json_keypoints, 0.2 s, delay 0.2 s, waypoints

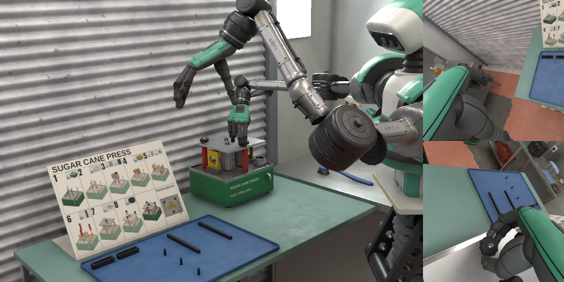R 443 -530 228, 1 0 -100, 12 99 0, 27, tips 15 24 124, 24 68 125, 7 64 125, -10 40 66, -21 39 59. L 504 208 526, 0 0 -100, -100 0 0, 96, tips 15 12 123, 21 -106 124, 4 -106 125, -13 -107 122, -28 -104 102. Base. Camera 404 1315 739, 8 -96 -26, -100 -7 -4
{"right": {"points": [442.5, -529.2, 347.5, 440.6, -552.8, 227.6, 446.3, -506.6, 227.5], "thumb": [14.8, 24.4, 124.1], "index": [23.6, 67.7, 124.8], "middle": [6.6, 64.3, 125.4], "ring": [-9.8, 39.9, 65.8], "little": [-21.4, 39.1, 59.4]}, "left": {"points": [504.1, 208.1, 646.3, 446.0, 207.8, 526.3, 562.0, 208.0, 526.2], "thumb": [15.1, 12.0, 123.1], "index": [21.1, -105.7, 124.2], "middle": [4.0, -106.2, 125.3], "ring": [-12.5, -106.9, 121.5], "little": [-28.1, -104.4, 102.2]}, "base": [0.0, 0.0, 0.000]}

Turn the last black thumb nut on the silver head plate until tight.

{"right": {"points": [443.3, -531.1, 347.5, 439.5, -545.2, 227.6, 447.7, -518.2, 227.5], "thumb": [18.3, 58.3, 111.8], "index": [21.6, 51.9, 119.9], "middle": [5.8, 50.0, 118.5], "ring": [-9.7, 39.9, 60.7], "little": [-20.4, 40.1, 54.7]}, "left": {"points": [504.5, 207.2, 646.1, 446.4, 207.2, 526.2, 562.4, 207.3, 526.1]}, "base": [0.0, 0.1, -0.001]}
